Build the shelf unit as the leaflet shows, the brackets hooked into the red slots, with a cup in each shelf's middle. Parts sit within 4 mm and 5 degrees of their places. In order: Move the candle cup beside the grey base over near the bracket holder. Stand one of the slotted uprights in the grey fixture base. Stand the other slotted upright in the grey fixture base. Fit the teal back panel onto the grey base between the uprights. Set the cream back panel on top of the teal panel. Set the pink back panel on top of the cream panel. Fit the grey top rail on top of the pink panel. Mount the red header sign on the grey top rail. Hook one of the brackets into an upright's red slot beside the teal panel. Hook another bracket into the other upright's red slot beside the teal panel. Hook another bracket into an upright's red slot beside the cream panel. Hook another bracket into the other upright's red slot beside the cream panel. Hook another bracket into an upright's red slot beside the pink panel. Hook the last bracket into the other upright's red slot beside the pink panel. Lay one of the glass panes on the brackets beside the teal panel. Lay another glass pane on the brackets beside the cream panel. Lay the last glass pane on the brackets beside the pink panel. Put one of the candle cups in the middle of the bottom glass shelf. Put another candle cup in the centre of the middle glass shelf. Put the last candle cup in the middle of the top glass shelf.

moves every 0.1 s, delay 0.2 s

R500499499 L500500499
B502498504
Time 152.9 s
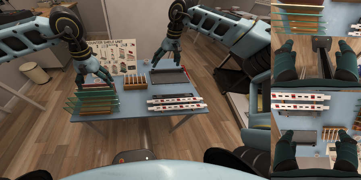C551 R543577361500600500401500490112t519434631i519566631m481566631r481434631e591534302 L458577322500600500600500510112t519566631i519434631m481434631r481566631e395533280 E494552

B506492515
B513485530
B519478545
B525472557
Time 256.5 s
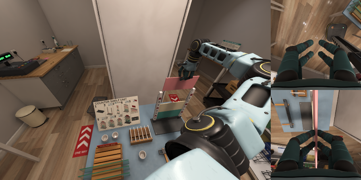C540 R587589390495600508484491598000t519493630i519507630m481507630r481493630e599540310 L380602183500600500577500564012t519515631i519486631m481486631r481514631e435560132 E460540

R500509499
R498510499501500498500
R495512498501500497500
R496512498501500497500
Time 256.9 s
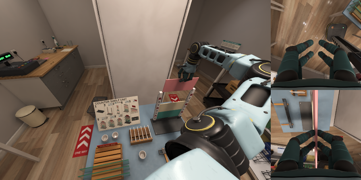C540 R587593390495600508484491598000t519493630i519507630m481507630r481493630e599540310 L380602183500600500577500564012t519515631i519486631m481486631r481514631e436560132 E460540

R497511498500500498500
R499510499
R499509499
hold
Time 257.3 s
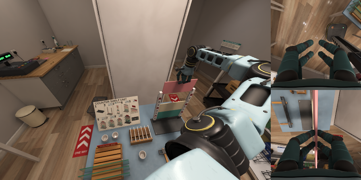C540 R586597390498600509484491598000t519493630i519507630m481507630r481493630e600540310 L380602183500600500577500564012t519515631i519486631m481486631r481514631e436560132 E460540

hold
R500500499
hold
hold
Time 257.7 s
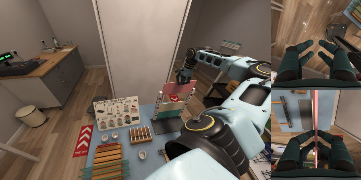C540 R586599390498600509484491598000t519493630i519507630m481507630r481493630e599540310 L380602183500600500577500564012t519515631i519486631m481486631r481514631e435560132 E460540

hold
R500507499
R500517499
R499530499
R500539500
R500545500
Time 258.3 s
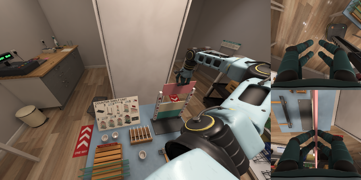C540 R586603390498600509484491598000t519493630i519507630m481507630r481493630e600541310 L380602183500600500577500564012t519515631i519486631m481486631r481514631e436560132 E460540

R500546499
R500542499
R500535499
R500525499
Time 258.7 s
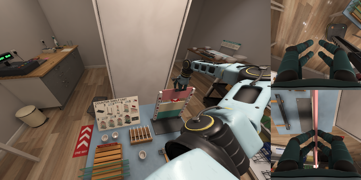C540 R586617390498600508484491598000t519493630i519507630m481507630r481493630e599544312 L380602183500600500577500564012t519515631i519486631m481486631r481514631e436560132 E460540

R500517499
R500509498
hold
hold
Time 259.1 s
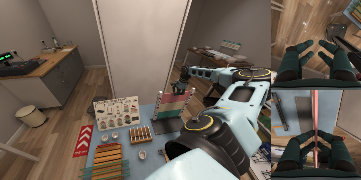C540 R586626390498600508484491598000t519493630i519507630m481507630r481493630e598546314 L380602183500600500577500564012t519515631i519486631m481486631r481514631e436560132 E460540

R500500499
hold
Rt500519490i500469478r500531479
Rt500510496i500483491m500483491r500517491
Rt500501500i500500501m500501500r500499500
Rt500498500i500502500m500502500r500498500
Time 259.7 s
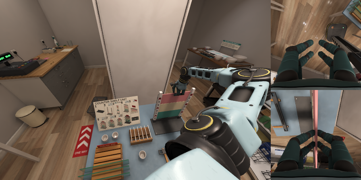C540 R586627390498600509484491598000t519493630i519507630m481507630r481492630e598546314 L380602183500600500577500564012t519515631i519486631m481486631r481514631e436560132 E460540

Rt500496500i500504500m500504500r500496500
hold
hold
Rt500498500i500502500m500502500r500498500
Ri500502500m500502500
